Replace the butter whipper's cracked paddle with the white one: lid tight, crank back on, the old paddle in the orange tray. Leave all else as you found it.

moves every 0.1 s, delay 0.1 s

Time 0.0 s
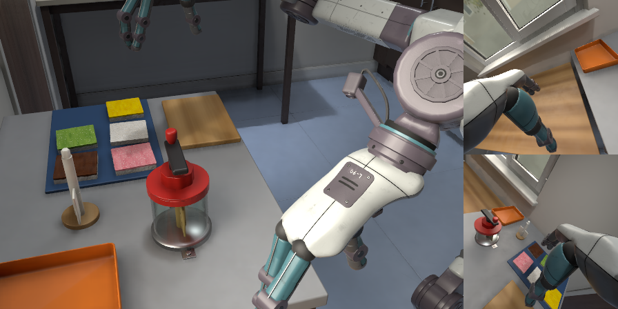C534 R466582478500600499419499441119t521486652i530630654m506630655e550588566 L521605337501600500580500560119t522514652i530370654m506370654e631582284

hold
B503497500
B509491500
B518482500
B526475500
B532470500
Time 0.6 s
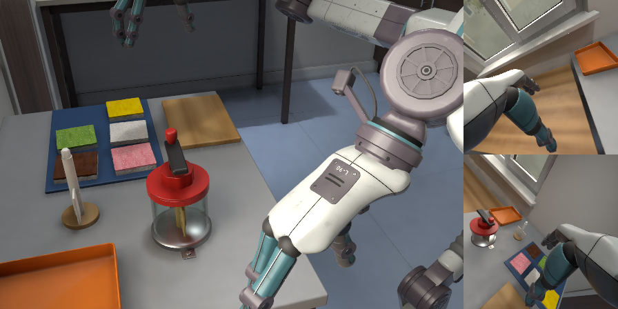C534 R460581479499600499419499441119t521486652i530630654m506630655e545588567 L516605337500600500580500560119t522514652i530370654m506370654e627582285

B533469500
B530471500
B523477500
B514486500
hold
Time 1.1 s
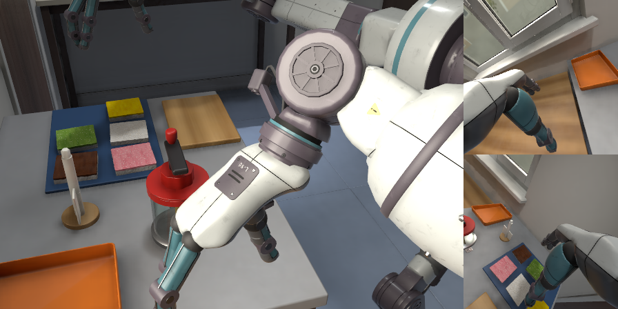C534 R438583481500600499419500441119t521486652i530630654m506630655e524588569 L494606340501600500580499560119t522514652i530370654m506370654e606582288

hold
hold
hold
hold
hold
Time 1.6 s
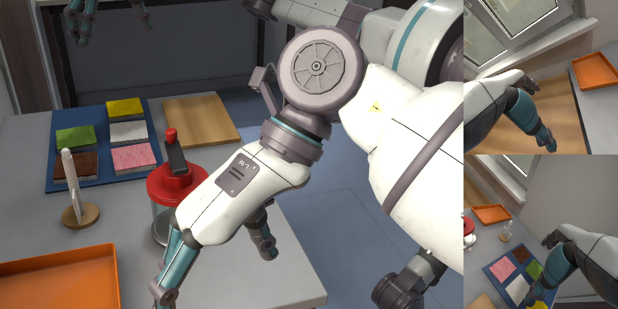C534 R439582481500600499419499441119t521486652i530630654m506630655e523588570 L495605340500600500580500560119t522514652i530370654m506370654e605582288

hold
hold
hold
hold
R502501495500501500500t500501500i500499500m500499500 L501499502500505500500
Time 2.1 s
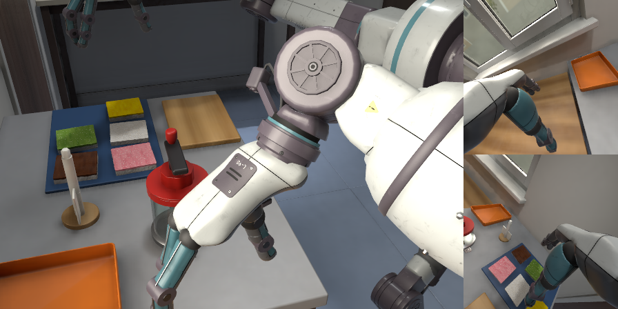C534 R439582481500600499419499441119t521486652i530630654m506630655e522588570 L495605340500600500580500560119t522514652i530370654m506370654e604582288

R506502487500502500500t500504501i500496501m500496500 L504497504500510500500
R513503475500505500500t500507501i500493501m500493500 L507495505500516500500
R519505464500507500500t500509501i500491501m500490500 L508494505500519500500
R523506456500508500500t500510500i500490500m500489500 L508495505500520500500
R524507452500509500500t500510500i500490500m500489500 L507495506501520500500e514503493
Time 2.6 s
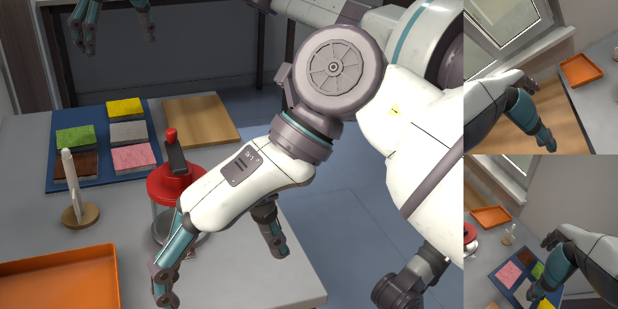C534 R444584470500600499415500447105t522495653i530620655m506621654e522583569 L497603343501600499592500539119t522514652i530370654m506370654e608583286

R525508450500509500500t500511500i500490500m500489500 L507495507501520500500
R525507450500509501500t500511500i500490500m500489500 L508494506501520500500
R525507450500509501500t500511500i500490500m500489500 L508494507500521500500
R525507450499510500500t500511500i500490500m500489500 L508494506500521500500
R525508449499509500500t500511500i500489500m500489500e493447467 L507494506501520500500
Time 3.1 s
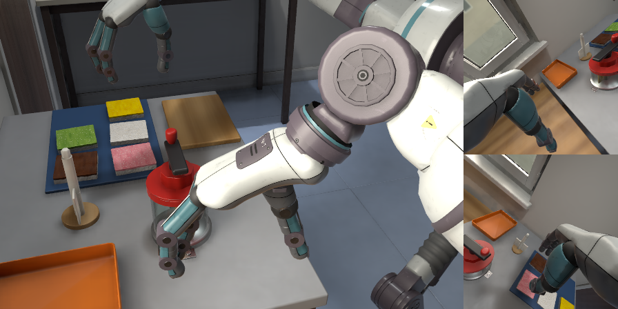C534 R457588445500600501408500462071t522512653i530604655m506604654e522558563 L501600346501600499600499504119t522514652i530370654m506370654e613585283

R525508450499508500500t500510500i500489500m500489500 L507495506501520500500
R525509450499506500500t500509500i500495500m500495500 L507495506501520500500
R524509451499505500500t500502500i500495500m500496500 L507494507501520500500
R523509454t500502500m500498500 L507494507501520500500e500503500
R521508459i500497500 L507495507500520500500
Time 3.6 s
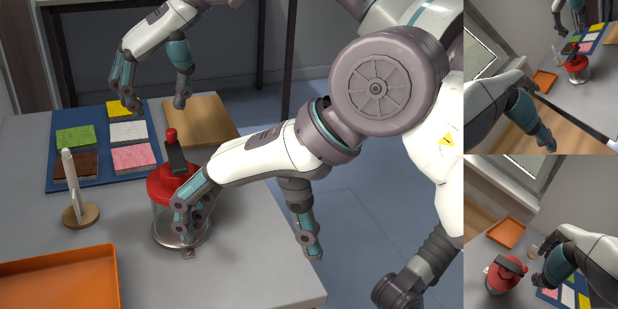C534 R469592420500600501404500473048t522524653i530592655m506592655e518531543 L504597350500600500595500469119t522514652i530370654m506370654e615589282

R515506470t500509498i500493498m500496499 L507495507500520500500
R509504482t500502500i500500499m500499500 L507495507500520500500
R504502492i500502500 L506495506501517500500
L505496505500514499500
Rm500501500 L503498503500508499500
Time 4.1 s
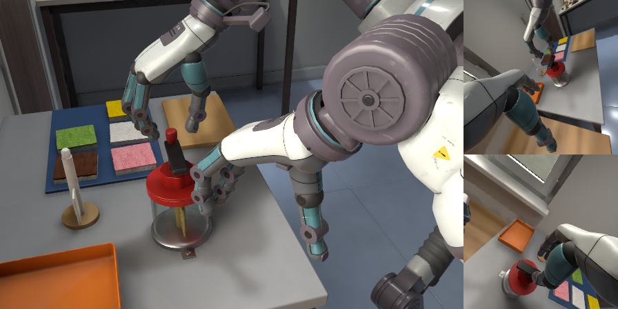C534 R475595408500600500404500473043t521527653i530590654m506589654e516521529 L508595353499600500579501439119t522514652i530370654m506370654e614591283

hold
hold
hold
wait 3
R500507501500501500500
R501515501
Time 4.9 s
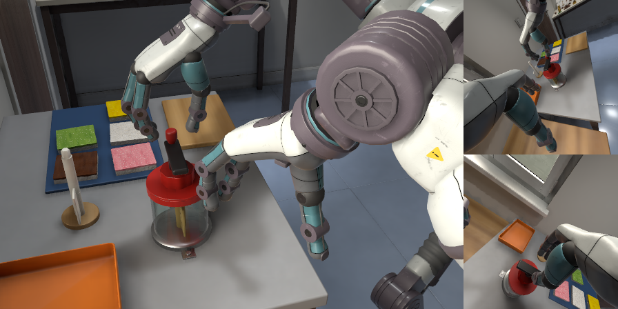C534 R475595409500600500404500474044t521526653i530590654m506590654e516521529 L509594353500600500576500435119t522514652i530370654m506370654e613591283

R501524501500501500500
R500528501
R500527500
R500520500
R500510500
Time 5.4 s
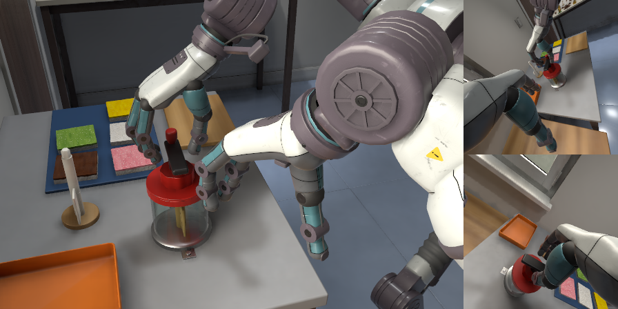C534 R475607409500600500403500475044t521526653i530590654m506590654e514524528 L508594353500600500576500435119t522514652i530370654m506370654e613591283

R500503500
R500500500 L500499500
hold
Rt500502500i500499500m500499500
Rt500505500i500495500m500495500
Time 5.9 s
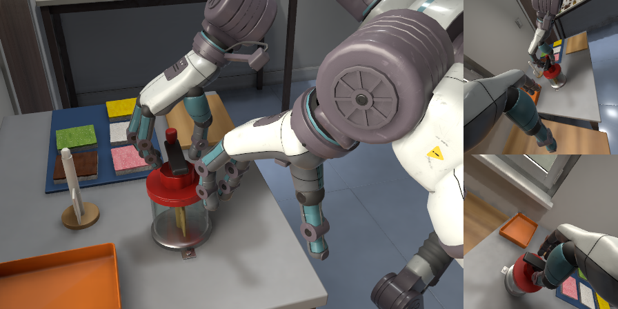C534 R475608409500600500403500474044t521526653i530590654m506590654e513524528 L508594353500600500576500435119t522514652i530370654m506370654e612591283

hold
Rt500504500i500495500m500495500
Rt500504500i500495500m500495500
Rt500504500i500495500m500495500
Rt500504500i500495500m500495500
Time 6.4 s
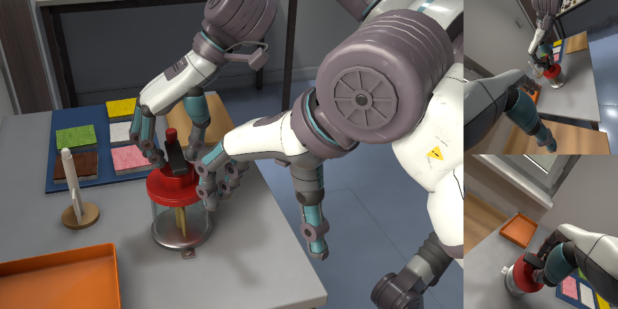C534 R475608409500600500403500474030t522533653i530583655m506583654e513524528 L508594353500600500576500435119t522514652i530370654m506370654e612591283

Rt500504500i500495500m500495500
Rt500504500i500495500m500495500
Rt500501500i500499500m499500500
Rt500505498i500498499m500500499
Rt500510497i500496498m500498498
R500499500t501512497i500493498m501496499
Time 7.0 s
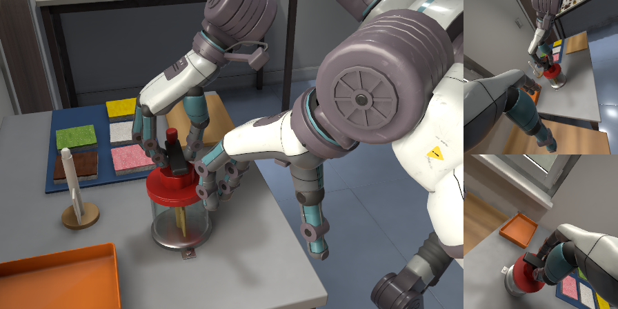C534 R475608409500600500403500474024t522535653i530579655m505579655e513524528 L508594353500600500576500435119t522514652i530370654m506370654e612591283

R500494500m500496499
R500487500
R501479500i500493498
R501474501
R500472506e507498509
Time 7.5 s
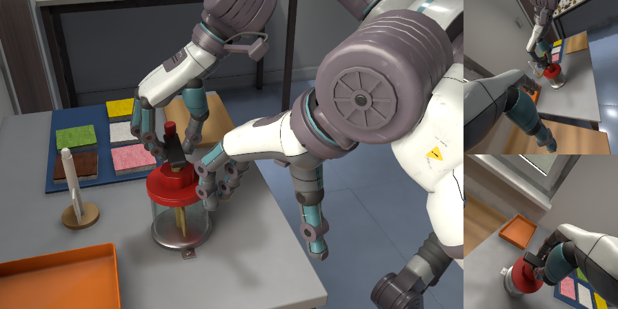C534 R475604409500600500403500474022t522537653i530578654m506579654e514523528 L508594353500600500576500435119t522514652i530370654m506370654e612591283

R500474513e508503516
R500482529e509515531
R499491544e511529545
R499498555500501500500e511543554
R499501558e511554554 L499500502
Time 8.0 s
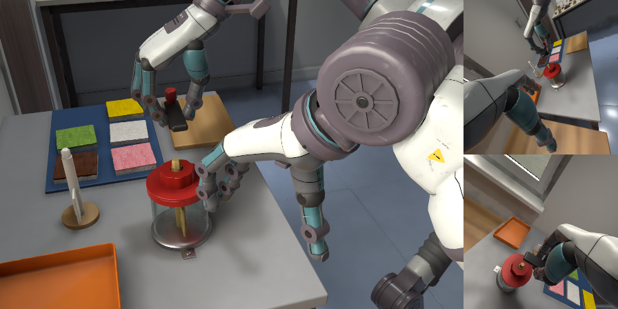C534 R475593422500600499403500474022t522536653i530578654m506579654e520533547 L508594353500600500576500435119t522514652i530370654m506370654e613591283

R500501557e510563552 L497500505500502500500
R500502555e507572544 L494502509500504500500
R500501552 L490502517500506500500
R499502548 L486503523500508500500e478498511
R499502545 L483502528500510500500
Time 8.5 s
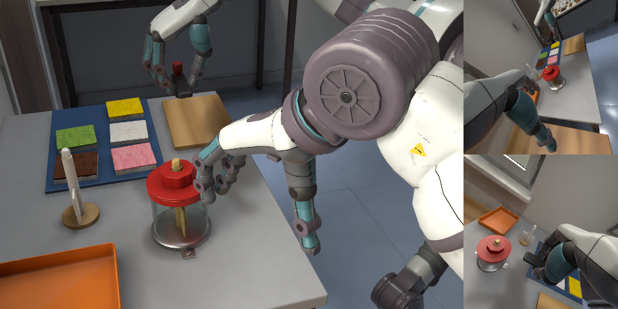C534 R476593447499600498403499475022t522536653i530578654m506579654e523563566 L506595357500600500573500432119t522514652i530370654m506370654e609592285

R499502544502500499500e496582504 L481502531500512500500
R500502544e501572501 L479503534500513500500
R500502549e507566500 L477504537500514500500
R501501554e511562499 L476503542500515500500
R500502556e517548502 L474504545500516500500
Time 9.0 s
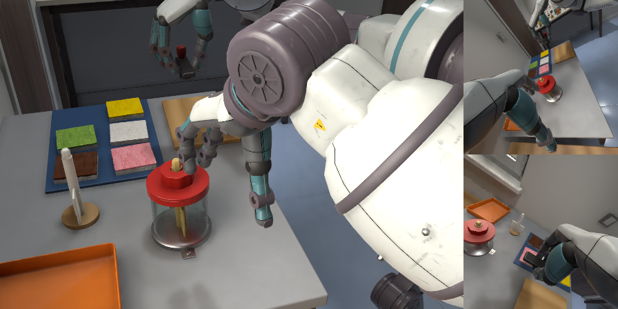C534 R475594470500600499403499475022t522536653i530578654m506579654e523605569 L496596373500600500557500418119t522514652i530370654m506370654e593591295

R499502552e523530510 L473505546500516500500
R499501541e522514512 L473506546500515500500
R501499528e517505511 L474509545500512501500
R500499514e510499508 L476511541500508501500
R500499505 L478514535500505500500
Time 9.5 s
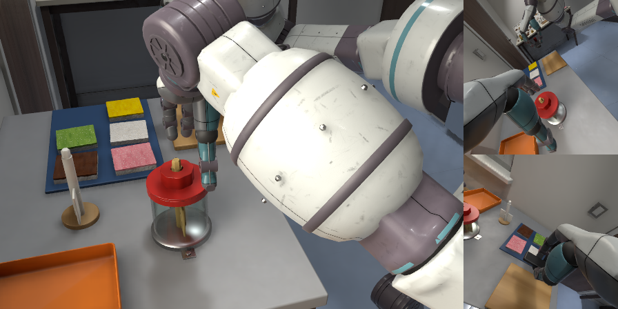C534 R475595493500600499403500475022t522536653i530578654m506579654e533622573 L483599397501600500533500406119t522514652i530370654m506370654e572591313

L483512527
L489509518500501501500
L495505509
hold
hold
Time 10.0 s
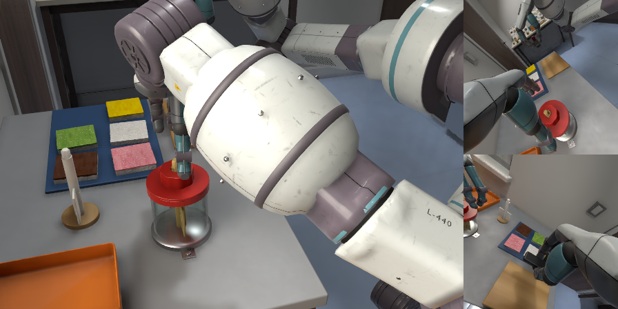C534 R475594495500600500403500475022t522536653i530578654m506579654e534621573 L476604409501600500529500404119t522514652i530370654m506370654e564592324

hold
hold
hold
hold
R500500500 L500505500
L500511501
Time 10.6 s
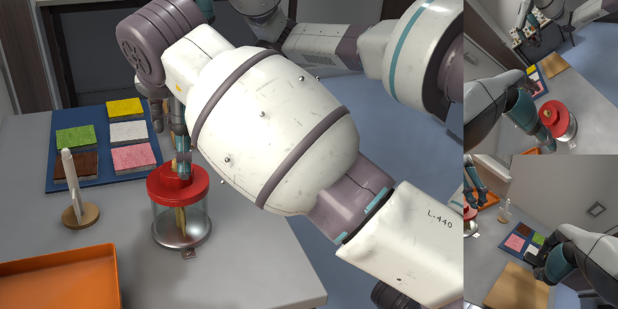C534 R475594495500600500403500475022t522536653i530578654m506579654e534621573 L476604409500600500529500404119t522514652i530370654m506370654e564593324

L500521501e503511497
L500529501e504514496
L500532500
L500530500
L500523500
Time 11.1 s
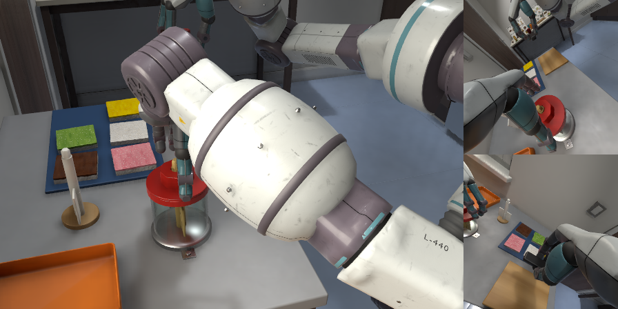C534 R475594495500600500403500475022t522536653i530578654m506579654e534621574 L476617410500600500529500404119t522514652i530370654m506370654e565599322

Rm501495498 L500516500
L500507501
hold
hold
L500500500
Lt500499500i500501500m500502500
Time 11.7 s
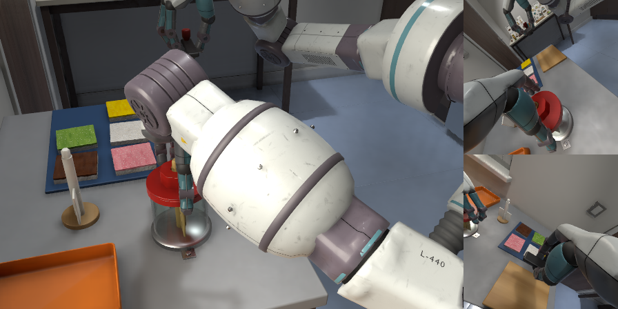C534 R475594495500600500403500475022t522536653i530578654m506578654e534621574 L476622410500600500529500404119t522514652i530370654m506370654e566603322

Lt500496501i500505501m500505500
L500501500t500496501i500505501m500505500
Lt500494501i500507501m500505500
L500502500t500493501i500505500m500505500
Li500504500m500505500
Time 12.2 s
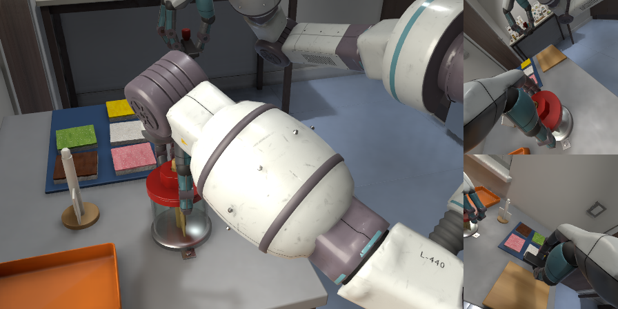C534 R475594495500600500403500475022t522536653i530578654m506578654e534621574 L476623410500600500529500404110t522508653i530378655m506376654e566603322

L500502500t499500500i500503500m500505500
Li500504500m500505500
L500502500i500499500m500505500
Li500499500m500505500
L500502499t500494501i500503500m500501500
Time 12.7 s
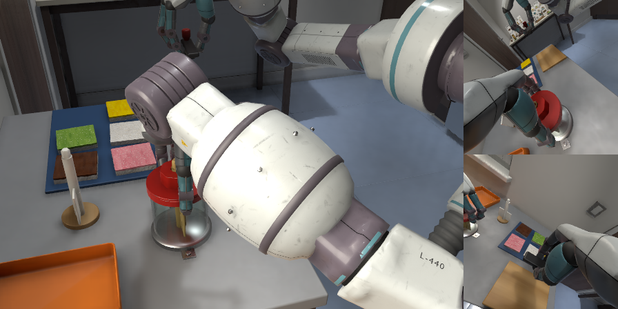C534 R475594495500600500403500475022t522536653i530578654m506578654e534621574 L476623410500600500529500404106t521508653i530380655m506383654e566604322

Lt500483502i500512501m500504500
L500502500500498500500t501473503i500517501m500508500
L499501500500486500500t500471502i500519501m500511500
L499501500500473500500t501471502i499520501m500512500e512492483
L499501500500462500500t504471502
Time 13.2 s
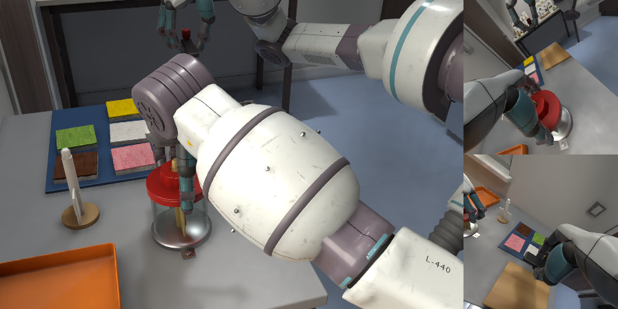C534 R475594495500600500403500475022t522536653i530578654m506578654e534621573 L476624410500600500540500408100t518504653i532383655m507383654e567604321

L499501500500457500500t507472502
L499501500500454500500e508491489
L499501500500454500500
L499501501500454500500
L499501501499453500500
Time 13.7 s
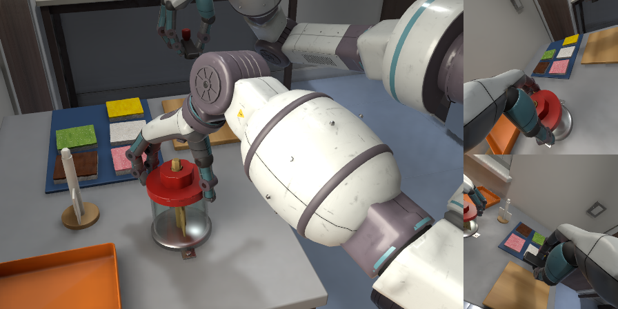C534 R475594495500600500403500475022t522536653i530578654m506578654e534621573 L475624410500600501592500460100t522504654i531383655m505384654e572599314

L499501501499451500500
L499501502499448500500e477481529
L499501502499445499500
L499501502499444499500e469478546
L499501502499444498500e472458548
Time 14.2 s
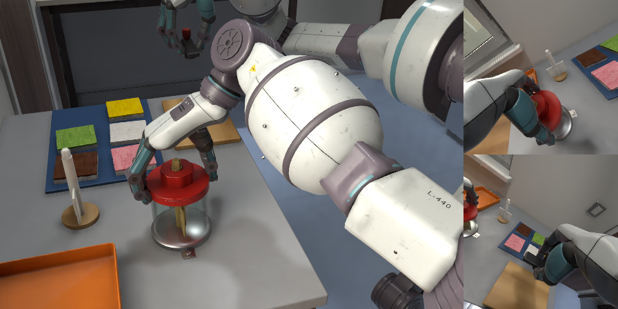C534 R476594494500600500403500475022t522536653i530578654m506578654e534621573 L475623409499600502583500555100t521504653i530384655m505384654e561590328

L499501502499444498500e477438550
Re500501500 L499501502499443498500e481433555
L499501502499442498500e485440559
L498501502500442498500e488450561
L498500502501446498500e492460556
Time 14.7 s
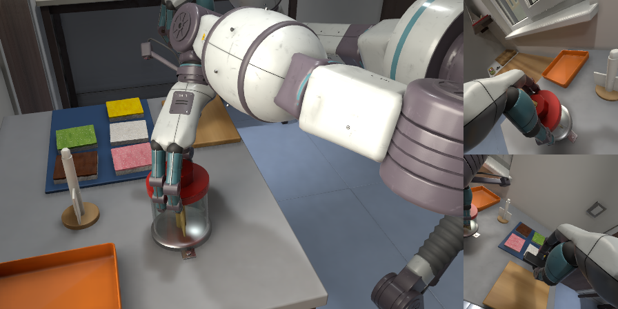C534 R476594495500600500403500475022t522536653i530578654m506578654e534621573 L475623409499600500508500600100t520504654i530383655m505383654e554565348

L499500502501454498500e495472547
L498500502501468499500e496484533
L498500502501484499500
hold
hold
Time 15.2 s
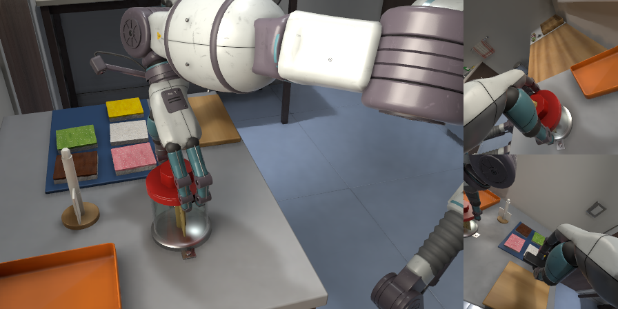C534 R476594495500600500403500475022t522536653i530578654m506578654e534621573 L475623409500600499452501588100t520503654i530382654m505383654e551553368

L499500502501500500500
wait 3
Lt502485502i499511501m501507500
Lt500499500i500501500m500501500
L498499502t500501500i500499500m500499500
L498498502e502495502
L499493501t500501500i500500501m501500500e502492503
L500487501t500501500e504487504
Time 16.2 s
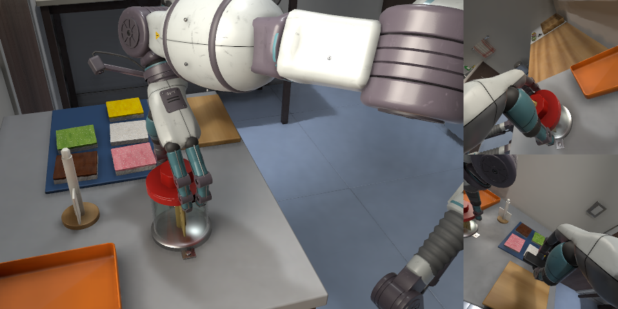C534 R475594495500600500403500475022t522536653i530578654m506578654e534621573 L475622409500600500452500587104t521504654i530379654m505380654e551552368

L500483501t500504500i500497500m500497500e504486505
L500484502t501508499i500493499m500490500e504488505
L500490501e503492503
Li500495500m501495500
Lt500501500i500499500
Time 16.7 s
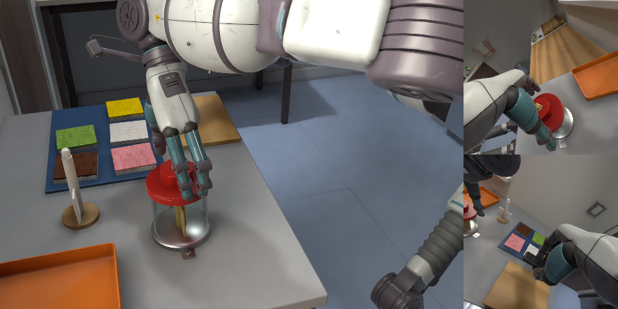C534 R475594495500600500403500475022t522536653i530578654m506578654e534621573 L475616410500600500452500588119t521512652i530372654m505370654e553547370

hold
L501500500500502500500t500495501i500503501m500502500
L501500500500513500500t500491501i500503500m500505500e501506486
L502500499500526500500t500489501i500506499m500508500e503509473
L502500499500539500500t500489500i500507499m500510500
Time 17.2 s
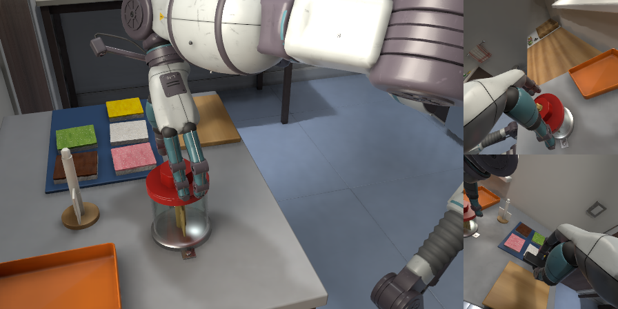C534 R475594495500600500403500475022t522536653i530578654m506578654e534621573 L475616410500600500462500593111t521507653i530378656m506374654e553547368

L502499499500549501500i500505498m500511500e512501458
L502499501500554501500i500505499m500511500
L501500500500554501500t500499498i500507500m500511500e519505448
L500500500501554501500t500496500i500510500m500511500e519516445
L500500500501554500500t500494500i500506500m500505500
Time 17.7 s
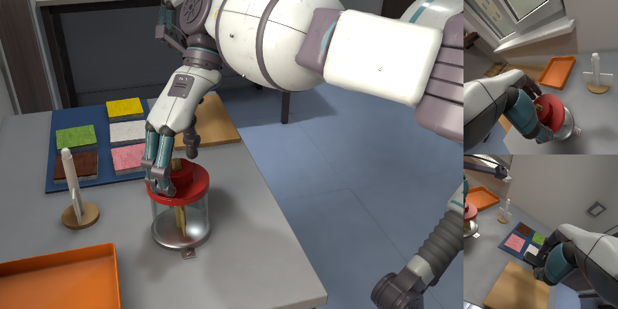C534 R475594495500600500403500475022t522536653i530578654m506578654e534621573 L475616410501600499547501588086t521497653i530389655m506391654e559548348

L500501499501554500500i500505500m500504500
L501500500501554501500t500496500i500504500m500502500e527517449
L501500500502553501500t500495500
L500499500502551501500t500497500e522524461
L500501499502547500500t500499500
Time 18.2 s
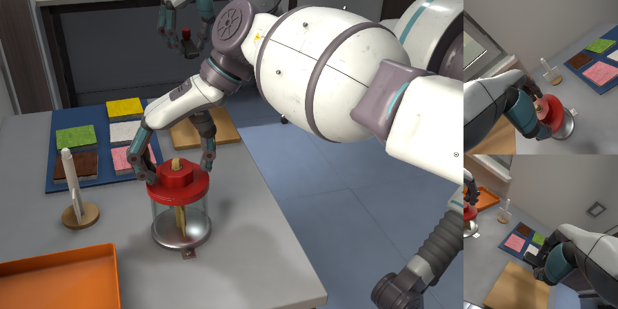C534 R476594495500600500403500475022t522536653i530578654m506578654e534621573 L476616410500600498599500513072t521489653i530397654m506397654e570558323

L499501499502544500500t500498500
L499501499502542500500e507530483
L499500499502541500500e502525491
L499500499501540499500e498523497
L499501500501540499500
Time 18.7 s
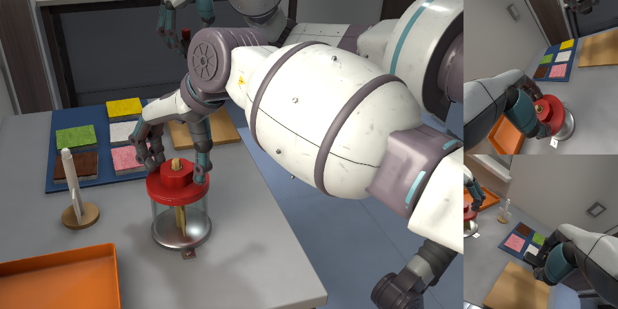C534 R475594495500600500403500475022t522536653i530578654m506578654e534621573 L476616410499600499581500441070t521487653i530397654m506397654e575571312

L499501500501541499500
Rt502510498i499493498 L499501500501541499500e481530518
L499501500501538499500
L499500501500534499500
L500501501500522498500
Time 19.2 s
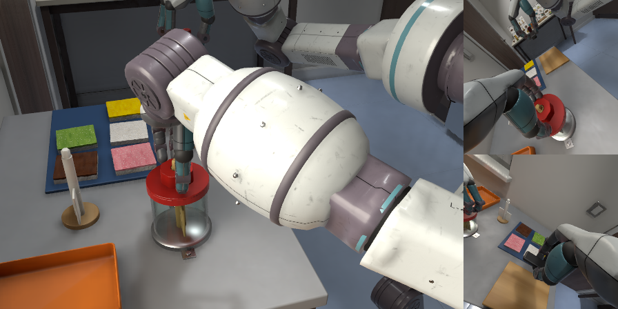C534 R475594495500600500403500475022t523536653i529578654m506578654e534621573 L475616409498600500525500403069t521487653i530397654m506397654e568585318

hold
hold
hold
Lt500499500i500502500m500501500
L500501500t500495500i500505500m500505500
L500502500i500505500
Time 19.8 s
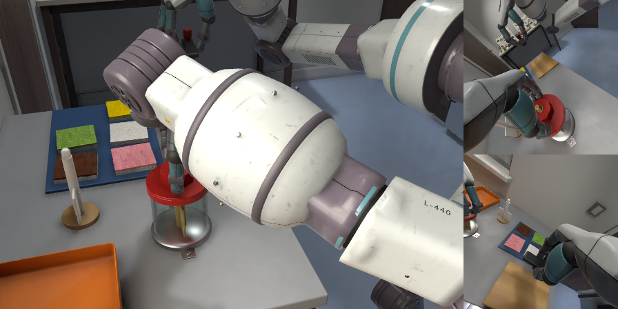C534 R475594495500600500403500475022t523536653i529578654m506578654e534621573 L476616410500600500511500401069t521487653i530398654m506397654e565587323

L500502500t500495500i500505500m500505500
Lt500496500i500505500m500505500
Rt500511497m500497499 L500501500t500496500i500505500m500505500
Lt500496500i500505500m500505500
L500502500t500496500i500505500m500505500
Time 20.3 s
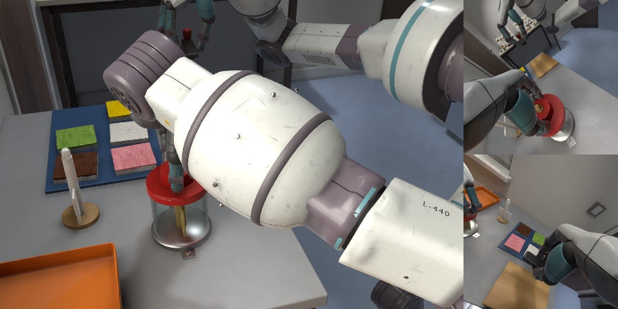C534 R475594495500600500403500475022t523536653i529578654m506578654e534621573 L475617410500600500511500401054t522480653i530406655m506405654e565587323

Lt500496500i500505500m500505500
L500502500t500501500i500499500m500505500
Lt499500500i500501500m499500500
L500502500500498500500t500490499i500507499m500502499e502497497
L500501500500488500500t501479496i500514497m500505498e507493490
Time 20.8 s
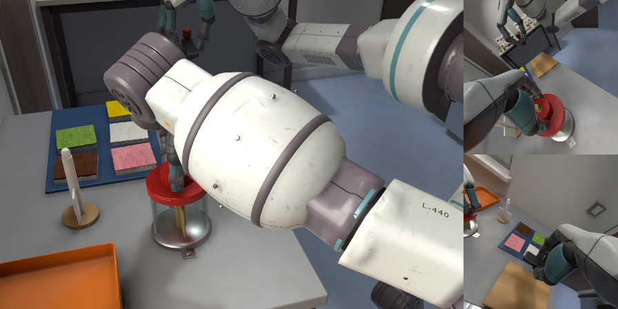C534 R475594495500600500403500475021t523536653i529578654m506578654e534621573 L476617410500600500512500401049t521479653i530409655m505410655e565588323

L500501500500475500500t503471494i500518496m501509497
L501501500500465501500t504473494i499517496
L501500500500460501500t505472494i499518496m500508498e523474476
L501500501501459501500
L501500501501460501500
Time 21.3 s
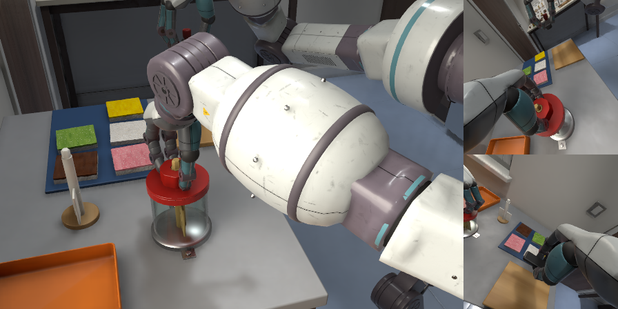C534 R475594495500600500403500475021t523536653i529578654m506578654e534621573 L475617409501600499559499419044t519476653i531410654m506412654e572581314

L501500501500461500500e510463497
Rt499510497e499500500 L501500502500461500500e503475502
L501500502500459501500e496494507
L501499502500457501500t507473494
L501499502500455500500
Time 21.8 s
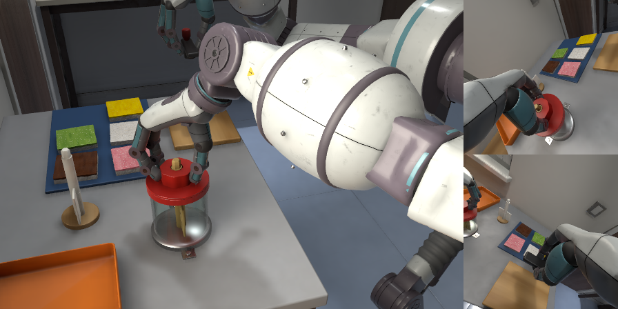C534 R475594495500600500403500475022t522536653i529578654m506578654e534621573 L475617409500600501597500477044t519475653i531410654m505412654e575568313

L501499502499452500500
L500499502499449500500e478475538
L500499502499447500500
L500499502499446499500e472481552
L500499502499445499500
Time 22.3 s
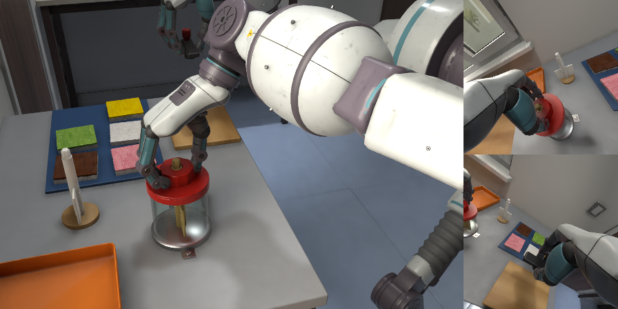C534 R476594495500600500403500475022t521536653i529578654m506578654e534621573 L476617409500600502581499559044t520475653i531410655m505412654e566559327

L500499502498445499500e474490555
L500498502499446499500t507473493e478489554
L500498502499452499500e482492548
L500498501499461499500e489492537
L500498501499476499500
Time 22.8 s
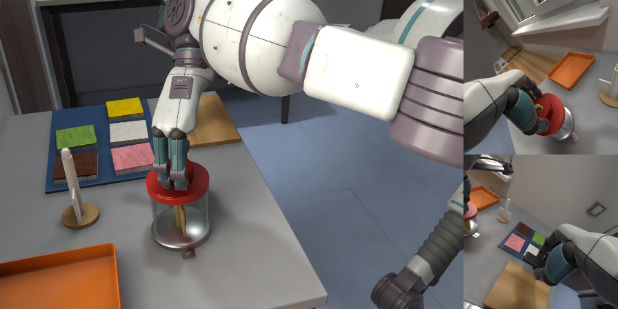C534 R475594495500600500403500475022t521536653i529578654m506578654e534621573 L476617409499600500504500600044t521475653i531410655m505412654e555555351

L500498501500490499500e498494512
hold
L499499500t503474494i499521495
hold
L499495500
L500488500e502492502
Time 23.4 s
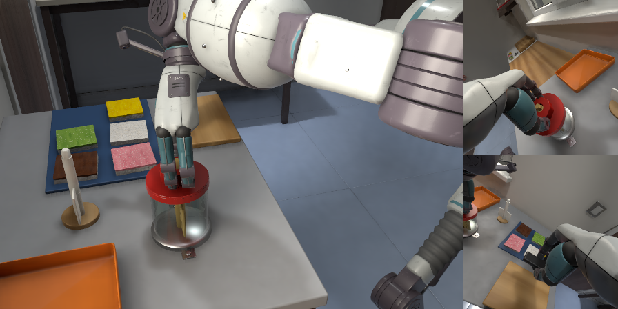C534 R475594495500600500403500475022t521536653i529578654m506578654e534621573 L476616409500600500489500599043t523475653i530409655m505413654e554553358

L500479501500501500500e504484505
L500473501500503500500e507479504
L501467500500509500500
L504465498500515500500
L512470493500517500500
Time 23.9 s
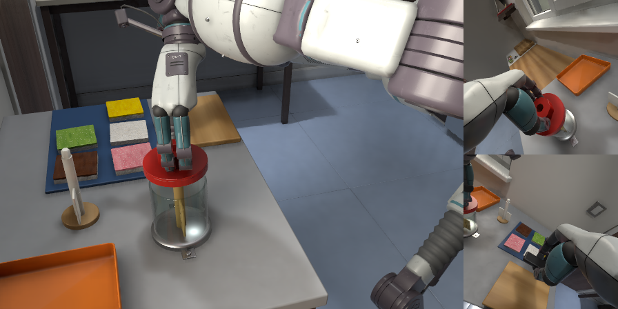C534 R475594495500600500403500475022t521536653i529578654m506578654e534621574 L476606409500600500495500600043t523475653i530410655m505413654e556545359

L521480487500518500500
L532490481500518500500e527486456
L540496476500519500500t501473493i499520495e532488449
L544499474500519500500e535493446
L544499474501519500500e537496447
